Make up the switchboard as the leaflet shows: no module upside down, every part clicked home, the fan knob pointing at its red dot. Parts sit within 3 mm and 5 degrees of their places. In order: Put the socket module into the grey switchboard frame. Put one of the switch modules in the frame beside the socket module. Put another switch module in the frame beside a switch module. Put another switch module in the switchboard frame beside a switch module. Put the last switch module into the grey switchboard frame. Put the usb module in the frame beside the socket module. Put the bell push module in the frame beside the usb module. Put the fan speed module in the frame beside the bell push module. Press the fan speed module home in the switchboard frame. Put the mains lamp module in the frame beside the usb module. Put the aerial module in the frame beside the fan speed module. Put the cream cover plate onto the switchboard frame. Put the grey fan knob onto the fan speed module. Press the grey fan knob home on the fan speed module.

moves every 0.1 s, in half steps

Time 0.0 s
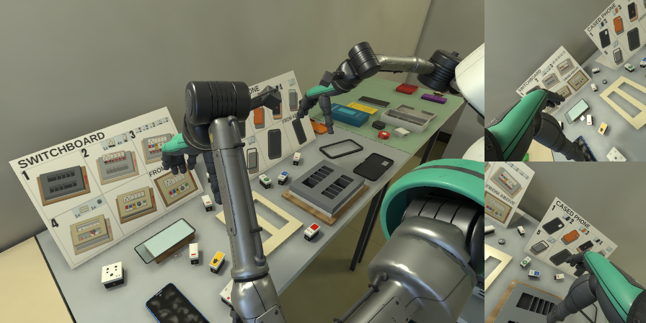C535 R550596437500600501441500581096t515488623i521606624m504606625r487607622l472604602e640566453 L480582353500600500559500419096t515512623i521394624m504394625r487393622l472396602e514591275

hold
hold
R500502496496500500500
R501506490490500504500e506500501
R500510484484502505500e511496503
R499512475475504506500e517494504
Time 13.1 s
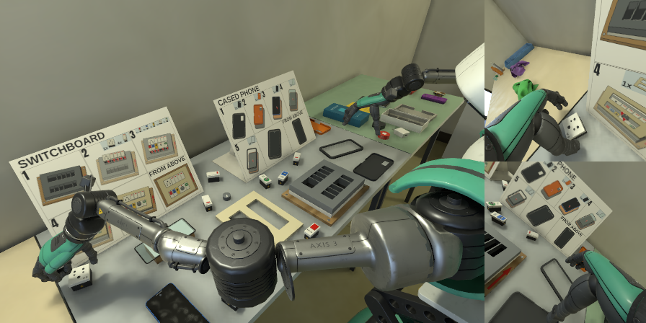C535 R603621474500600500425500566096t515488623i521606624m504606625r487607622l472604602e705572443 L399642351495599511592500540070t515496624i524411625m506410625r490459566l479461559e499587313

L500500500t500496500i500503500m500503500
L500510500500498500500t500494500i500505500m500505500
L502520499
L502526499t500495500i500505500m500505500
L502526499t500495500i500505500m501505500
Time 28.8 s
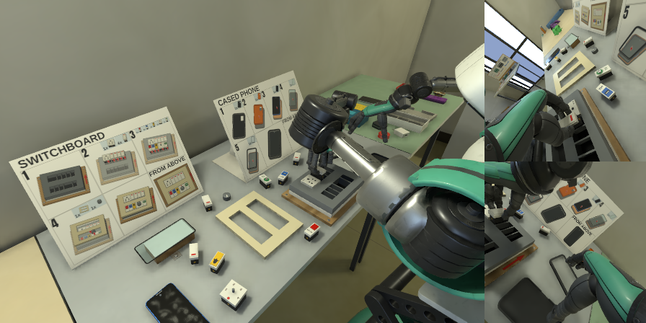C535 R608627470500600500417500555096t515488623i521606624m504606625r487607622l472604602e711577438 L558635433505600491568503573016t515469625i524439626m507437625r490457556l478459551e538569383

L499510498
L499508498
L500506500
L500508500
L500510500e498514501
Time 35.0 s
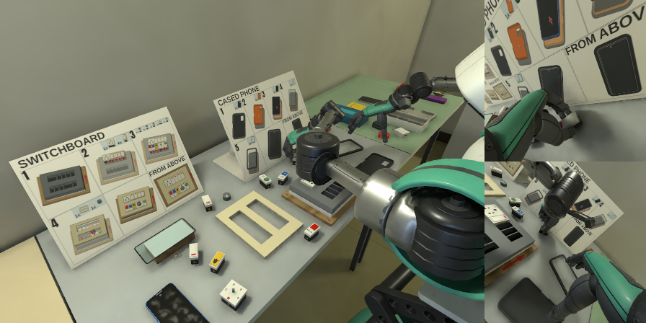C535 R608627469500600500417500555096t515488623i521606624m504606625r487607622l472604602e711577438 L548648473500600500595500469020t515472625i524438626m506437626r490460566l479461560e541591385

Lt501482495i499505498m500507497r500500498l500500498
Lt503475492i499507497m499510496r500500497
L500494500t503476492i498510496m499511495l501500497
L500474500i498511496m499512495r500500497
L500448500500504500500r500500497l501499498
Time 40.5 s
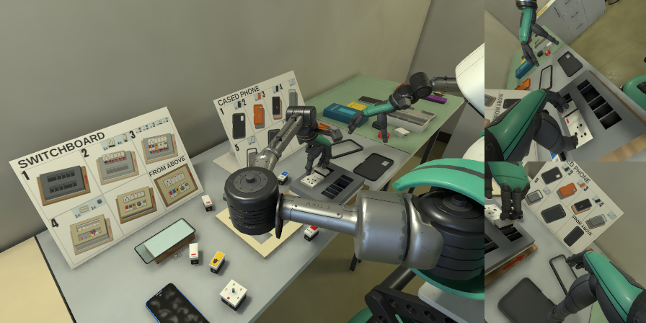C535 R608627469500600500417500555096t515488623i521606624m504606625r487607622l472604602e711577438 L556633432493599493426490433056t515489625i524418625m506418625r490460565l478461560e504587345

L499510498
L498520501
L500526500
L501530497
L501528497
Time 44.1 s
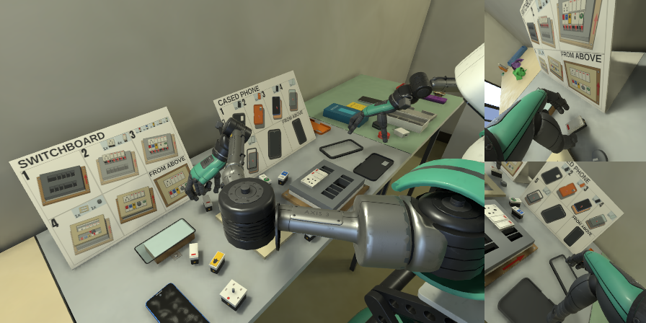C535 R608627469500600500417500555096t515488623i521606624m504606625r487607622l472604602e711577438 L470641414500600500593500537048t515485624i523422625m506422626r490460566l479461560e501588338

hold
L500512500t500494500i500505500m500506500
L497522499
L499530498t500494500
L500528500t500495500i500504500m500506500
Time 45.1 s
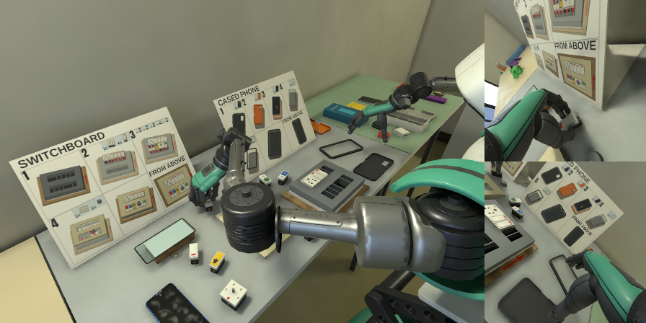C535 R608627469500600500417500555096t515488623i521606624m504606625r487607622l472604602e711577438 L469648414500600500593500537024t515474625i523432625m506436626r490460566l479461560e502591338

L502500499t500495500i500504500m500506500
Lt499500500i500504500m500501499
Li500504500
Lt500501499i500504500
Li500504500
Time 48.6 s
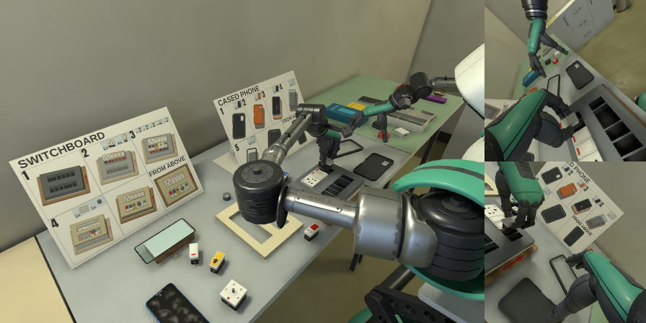C535 R608627469500600500417500555096t515488623i521606624m504606625r487607622l472604602e711577438 L567631442500600500427500431016t515471624i523439625m506439625r490457556l478458551e507589353

L500510496
L498516497502500499500
L499518498
L500516500
L500510500
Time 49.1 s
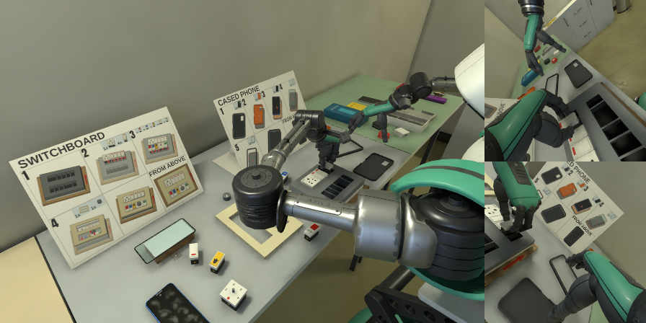C535 R608627469500600500417500555096t515488623i521606624m504606625r487607622l472604602e711577438 L566635441501600501427502431016t515471624i523439625m506439625r490457556l478458551e507591351

L500508500
L500506500
L500508500
L500510500
hold
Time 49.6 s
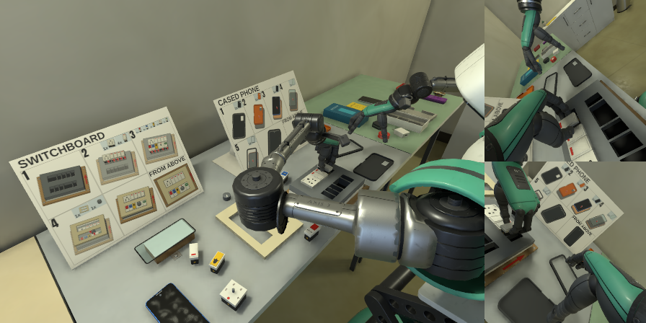C535 R608627469500600500417500555096t515488623i521606624m504606625r487607622l472604602e711577438 L566638441501600501427502431016t514471624i523439625m506439625r490457556l478458551e507592351

hold
L499504498t501485496i499508497m500508497
L499506498t500495499i500503499m500503499
Lt500501500i500499500m500499500
L499504498t500502500i500499500m500499500
L499502498t500503500i500498500m500499500
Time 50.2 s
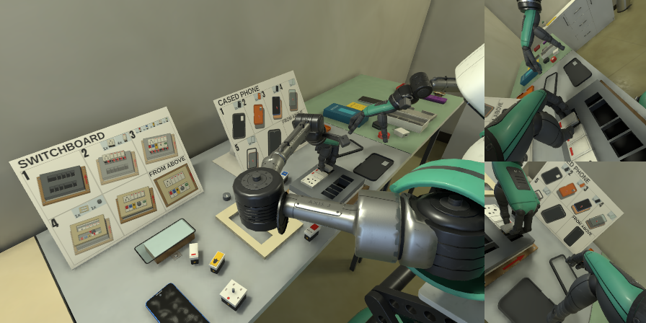C535 R608627469500600500417500555096t515488623i521606624m504606625r487607622l472604602e711577438 L566638441501600501427502431019t514471624i523437626m506437625r490457556l478458551e507592351

L500498500t500504500m500498499
L500486500t500507500i500493499m500494499r500501501l500501501e498488501
L498472497t500513500i500488500m500488500r500501502l500500503e497480499
L483466484494500506500t501515500i500484500m500484500r500502506l500501504
L472472473488500512500t501511500i500487500m500487500r500501504l501502506
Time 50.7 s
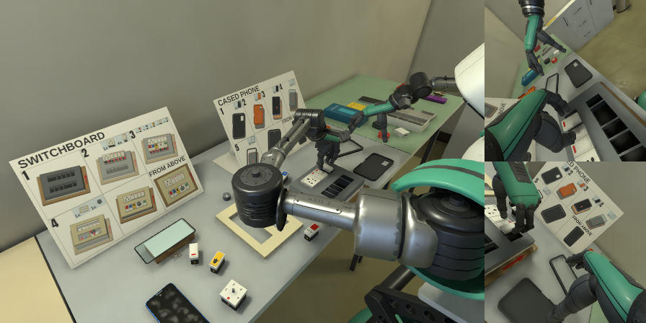C535 R608627470500600500417500555096t515488623i521606624m504606625r487607622l472604602e711577438 L565633440499600500427499431043t515483624i523425625m506425625r490458558l478459553e506589351

L469488472487500513500i500493500m500493500r500502506
L478502479489500509500r500501505l500501502
L487506487l500500502
hold
Lr500500501
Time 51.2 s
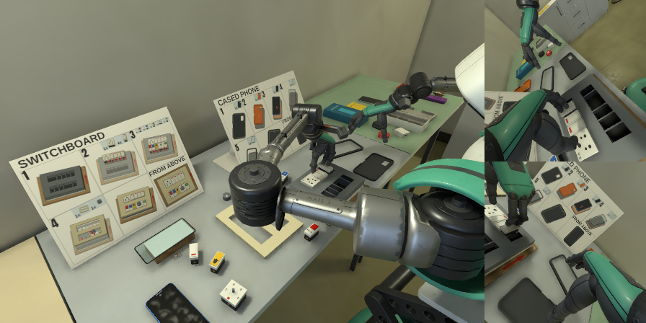C535 R608627469500600500417500555096t515488623i521606624m504606625r487607622l472604602e711577438 L560633435493599493428490432056t515489624i523418625m506418625r490460565l478461559e505586349

Ll501500501
L500502500
L499510503
L498520504
L499526503m500499500
L498530501
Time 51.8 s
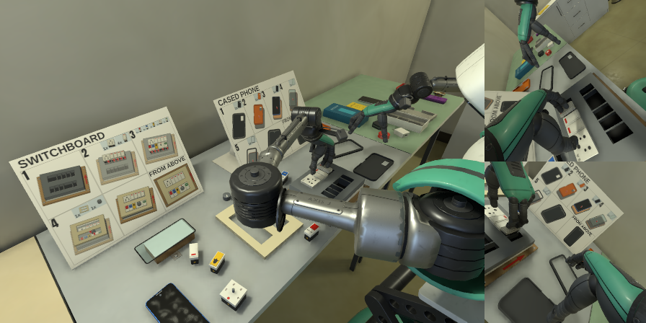C535 R608627469500600500417500555096t515488623i521606624m504606625r487607622l472604602e711577438 L560635436493600493428490432055t515489624i524419625m506419625r490460566l479461559e506588349

L499530498i500499500m500498501
L498534497
L499530498i500497501
Li500496501m501496502
L496522498496500505500i500495501m501495502
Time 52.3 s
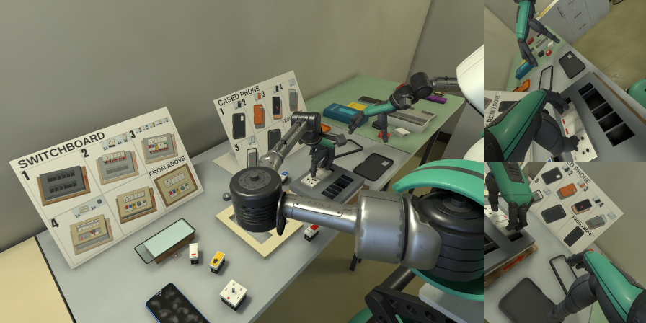C535 R608627469500600500417500555096t515488623i521606624m504606625r487607622l472604602e711577438 L560637436494600495428492431053t515489624i524421625m506421624r490460566l479461559e505589349

Li500494501m501494502
Li500493501m501493502
L496520498t500496501i500499501m500499502
L490502492495492503500t500495500i500501500m500501500
L476484484495482503500t500489499i499505499m500505499r500500498l500500498
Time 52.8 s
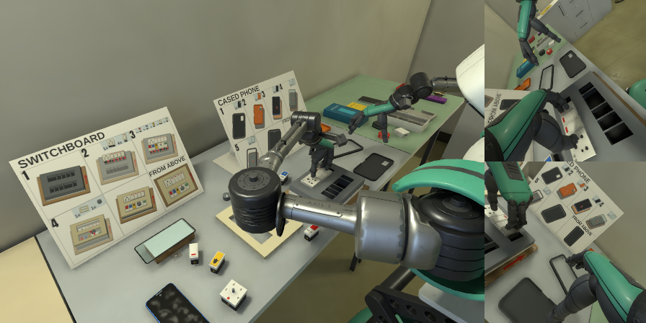C535 R608627469500600500417500556096t515488623i521606624m504606625r487607622l472604602e711577438 L559637435494600494430491429050t515485624i524421625m506419625r490460566l479461559e505589348

L443478460497456502500t501482498i499510499m500511498r500500497e475472436
L412478437500434500500t500501500i500500501m500501500r500500501l500500501e467470393
L397488420502422499500i501497501m500497501r500500502
L394496419502420499500t499510501l500500502
L394500422500420500500
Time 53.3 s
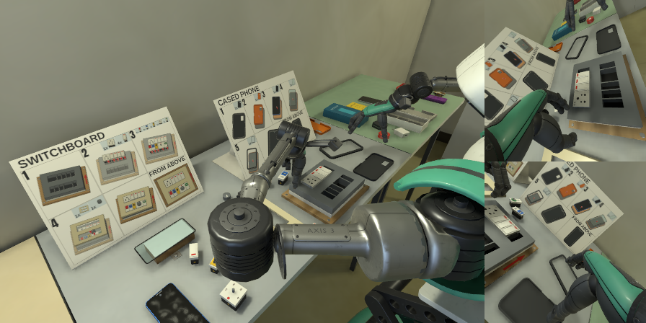C535 R608627469500600500417500555096t515488623i521606624m504606625r487607622l472604602e711577438 L535633418499600493485493401047t515484624i524422626m506422625r490460566l479461560e499584321

L395500424500420500500
L394500422501420502500
L394500422501420502500
L394500422501420502500
L394500422499420503500
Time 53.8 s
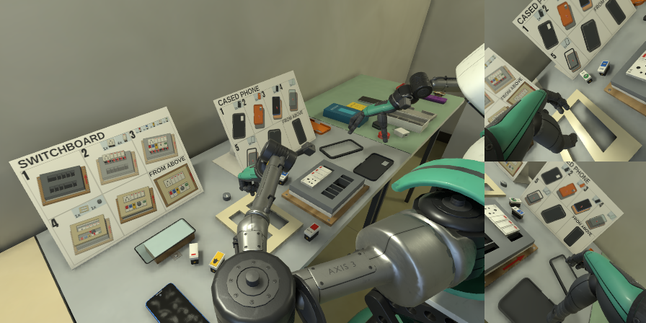C535 R608627469500600500417500555096t515488623i521606624m504606625r487607622l472604602e711577438 L508634398503600497554496416048t515485624i524422626m506422625r490460566l479461560e503583295

L394500422500420504500
L394500422500418504500
L394502422498418504500
L394502422498420504500
L394510422498420504500
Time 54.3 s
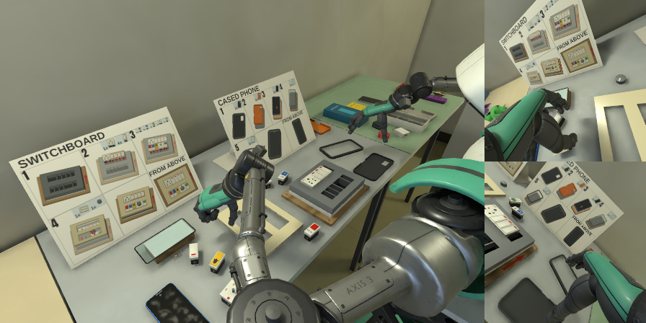C535 R608627469500600500417500555096t515488623i521606624m504606625r487607622l472604602e711577438 L480634378502600500596498474048t515485624i524422626m506422625r490460566l479461560e507581285

L398518426498422504500
L426532444498438504500
L457540468498456504500
L482530485498476501500
L493512497498492501500
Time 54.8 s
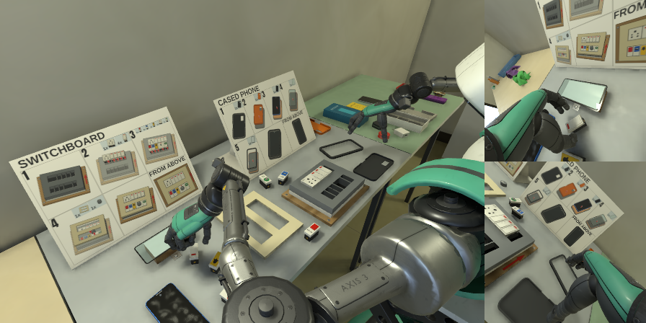C535 R608627469500600500417500555096t515488623i521606624m504606625r487607622l472604602e711577438 L466641367500600500599499515048t515485624i524422626m506422625r490460566l479461560e507582286

L500500500
hold
hold
hold
L497512499t500494500i500506500m500505500
L494522499
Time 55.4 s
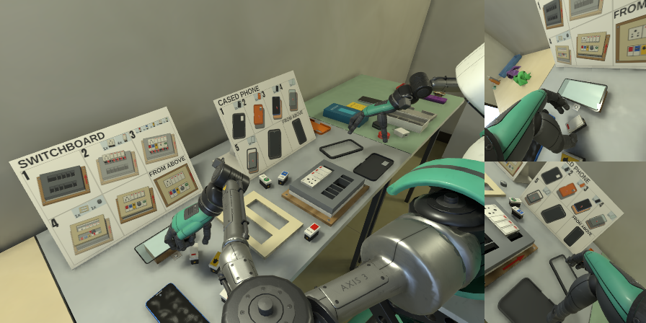C535 R608627469500600500417500555096t515488623i521606624m504606625r487607622l472604602e711577438 L466642368500600500599500515046t515484624i524423626m506422625r490460566l479461560e506583287

L496530498i500506500m500505500
L499530498t500496500i500506500m500505500
L500524500t500496500i500506500m500505500
L501514502i500506500m500505500
Lt500496500i499506500m500505500
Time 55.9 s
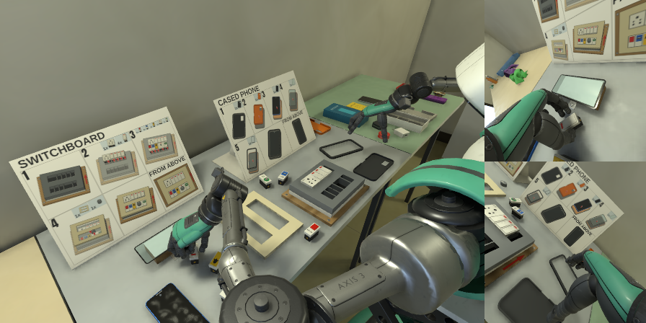C535 R608627469500600500417500555096t515488623i521606624m504606625r487607622l472604602e711577438 L465648367500600500599500515029t515476624i524433626m506431625r490460566l479461560e506584287

Lt500496500i500506500m500505500
Lt500496500i500506500m500505500
Lt500496500i500506500m500505500
Lt499500500i500502499m500505500
Lm500505500
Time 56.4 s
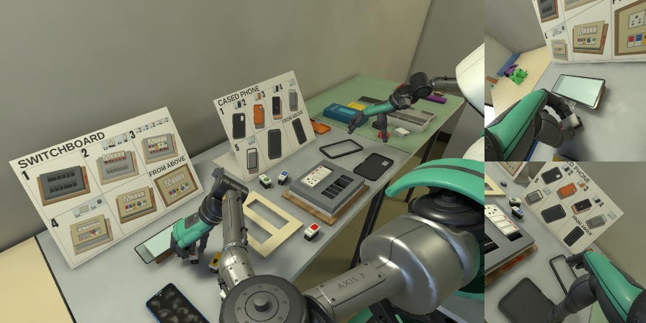C535 R608627469500600500417500555096t515488623i521606624m504606625r487607622l472604602e711577438 L465648368500600500599500515020t515473625i524440626m506438626r490460566l479461560e506584287

Lt500495499i499505499m500501499
Lt502485496i499508498m500503498r500500498l500500498
Lt502477493i498511497m499507496r500500497
Lt503476493i498512496m499509496l501500497
L500496500m499510496r500500497
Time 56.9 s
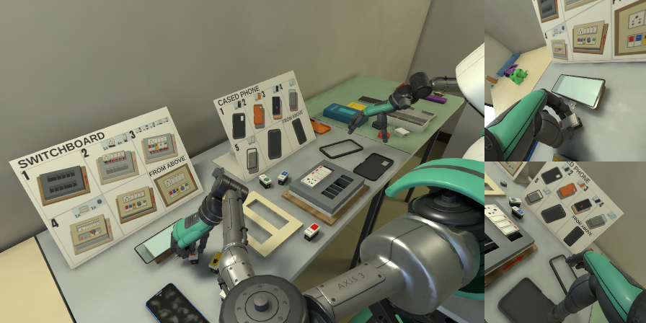C535 R608627469500600500417500555096t515488623i521606624m504606625r487607622l472604602e711577438 L465648368500600500599500515017t514472624i524441626m506439625r490460564l479461558e506584287

L500474500i497513495r500500497l501499497
L504448502500504500500r500500497
L520424514500522500500r500500497l500500498
L540414532500542500500m500509496r500500497l500500498
L567432553502556499500
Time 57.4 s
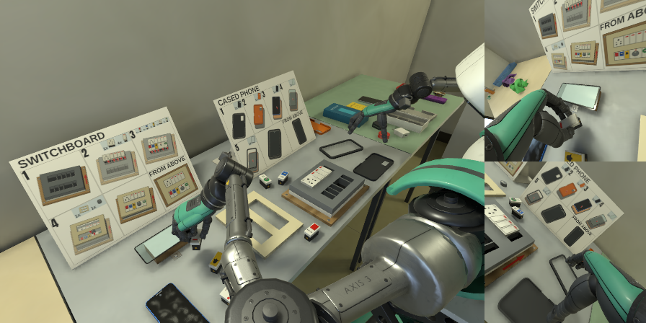C535 R608627469500600500417500555096t515488623i521606624m504606625r487607622l472604602e711577438 L470634371500600500600500500016t514472624i523441626m506439625r490460560l479460554e507581285

L587462566502564499500r500499497l500499498
L599486573499566498500
L603496576499566498500
L604500577502566499500r499499499l500499499
L601500577502566499500
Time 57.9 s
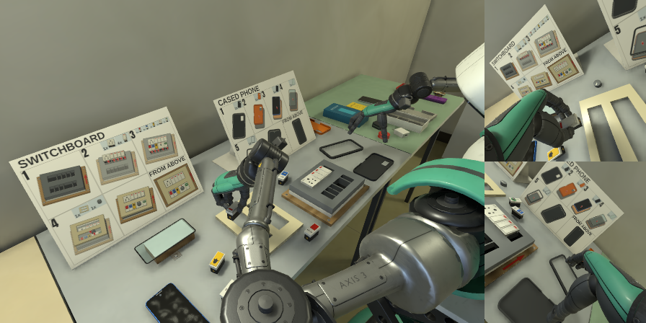C535 R608627469500600500417500555096t515488623i521606624m504606625r487607622l472604602e711577438 L494629389500600500583500444016t514472624i523441626m506439625r490459557l478459552e505582289

L601500577502566499500e481504549
L603500576501566497500r500498499l500500499e481504556
L603498576502564499500
L601500577502564499500
L601502577501566497500
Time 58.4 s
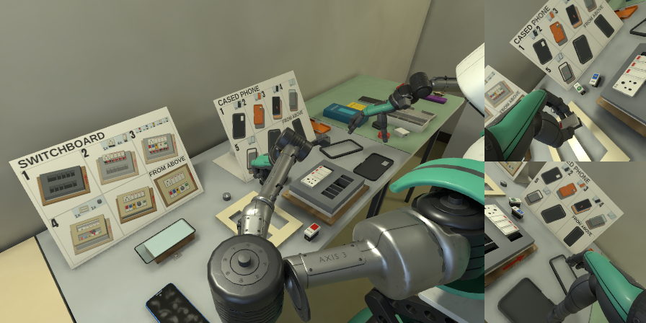C535 R608627469500600500417500555096t515488623i521606624m504606625r487607622l472604602e711577438 L521629409499600499538500407016t514472624i523441626m506439625r490457556l478458551e500585305

L601500577501566497500
L601500577503566498500e497508595
L601500577503566498500
L601500577502564499500
L601500577502564499500
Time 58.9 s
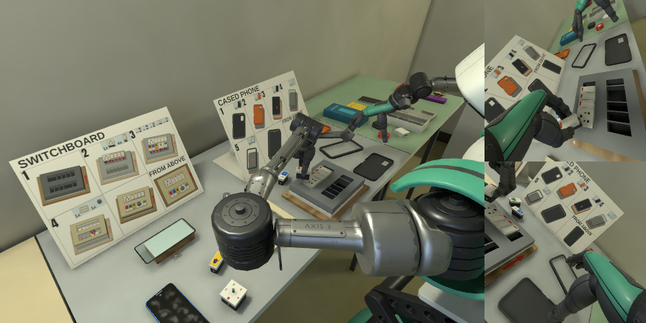C535 R608627469500600500417500555096t515488623i521606624m504606625r487607622l472604602e711577438 L548629428499600500479499402016t514472624i523441626m506439625r490457556l478458551e500588331

L602502578501564497500
L597504574501562497500e542510610
L579510560502552499500e540508588
L554514542502536499500
L527512521502518499500
